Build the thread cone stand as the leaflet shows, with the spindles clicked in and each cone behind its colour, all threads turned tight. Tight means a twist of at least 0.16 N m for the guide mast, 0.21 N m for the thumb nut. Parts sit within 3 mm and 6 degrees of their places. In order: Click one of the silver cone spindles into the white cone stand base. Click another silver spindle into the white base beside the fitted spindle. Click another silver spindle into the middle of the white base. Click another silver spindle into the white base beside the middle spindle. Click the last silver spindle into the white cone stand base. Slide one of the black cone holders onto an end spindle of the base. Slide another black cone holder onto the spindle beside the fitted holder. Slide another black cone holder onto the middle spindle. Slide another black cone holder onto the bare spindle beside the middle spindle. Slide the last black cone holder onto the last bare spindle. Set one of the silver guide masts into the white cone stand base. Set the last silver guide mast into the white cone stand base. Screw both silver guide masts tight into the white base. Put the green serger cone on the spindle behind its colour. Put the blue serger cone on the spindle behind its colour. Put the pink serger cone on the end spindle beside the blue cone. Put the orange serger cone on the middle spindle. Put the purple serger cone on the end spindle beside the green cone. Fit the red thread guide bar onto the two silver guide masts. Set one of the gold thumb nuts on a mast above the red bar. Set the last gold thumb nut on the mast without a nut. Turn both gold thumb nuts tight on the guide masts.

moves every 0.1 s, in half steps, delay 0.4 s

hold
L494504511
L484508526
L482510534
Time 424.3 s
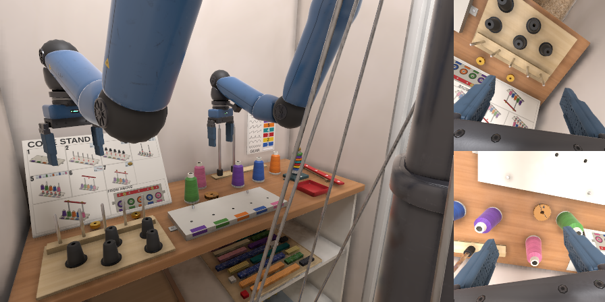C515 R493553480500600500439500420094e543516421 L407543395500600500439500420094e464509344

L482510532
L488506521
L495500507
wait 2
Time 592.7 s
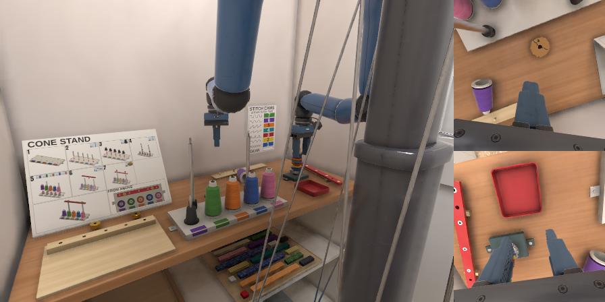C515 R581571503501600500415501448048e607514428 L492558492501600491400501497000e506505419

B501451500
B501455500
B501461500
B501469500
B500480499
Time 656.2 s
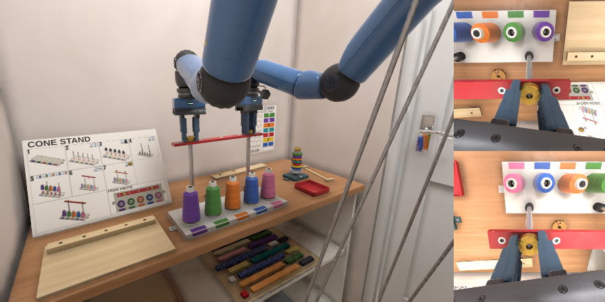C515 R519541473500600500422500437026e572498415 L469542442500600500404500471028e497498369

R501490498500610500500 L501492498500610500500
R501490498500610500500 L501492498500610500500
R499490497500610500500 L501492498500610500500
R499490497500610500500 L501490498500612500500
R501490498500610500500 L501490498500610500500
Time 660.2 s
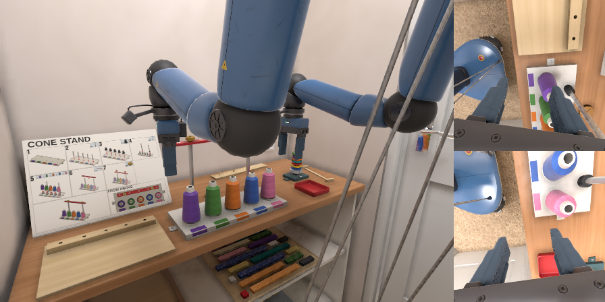C515 R556561448499600499429500571060e603514383 L459555397500600500455500589060e506513333

R500500500500498500500 L486508484499480502500
L496502495
L500498500500500500500
hold
hold
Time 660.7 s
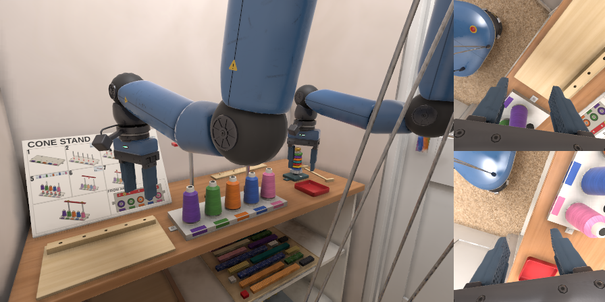C515 R561566445500600500412500547060e606514379 L447562383500600500412500548060e506513329

hold
hold
R499500502
hold
hold
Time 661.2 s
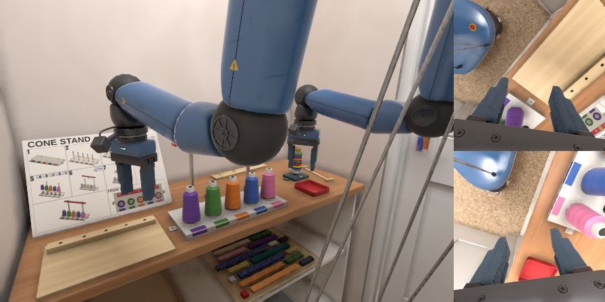C515 R561566445500600500411500546060e606514379 L447562383500600500412500547060e506513329

R501500498
hold
hold
hold
hold
hold
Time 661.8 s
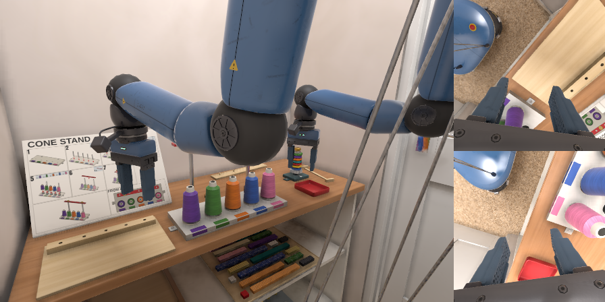C515 R561566445500600500411500546060e606514379 L447562383500600500412500547060e506513329

hold
hold
hold
hold
hold
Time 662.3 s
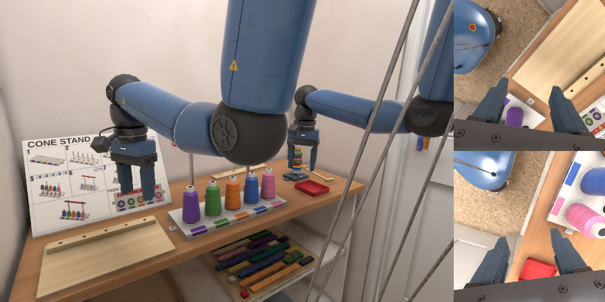C515 R561566445500600500411500546060e606514379 L447562383500600500412500547060e506513329

hold
hold
hold
hold
hold
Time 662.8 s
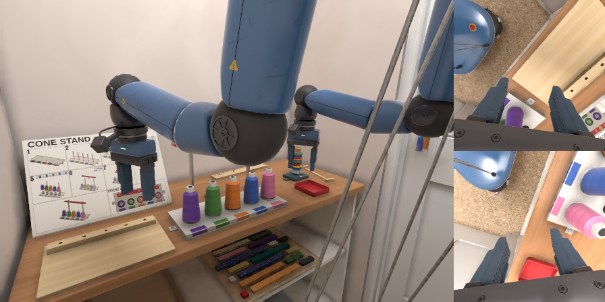C515 R561566445500600500411500546060e606514379 L447562383500600500412500547060e506513329

done
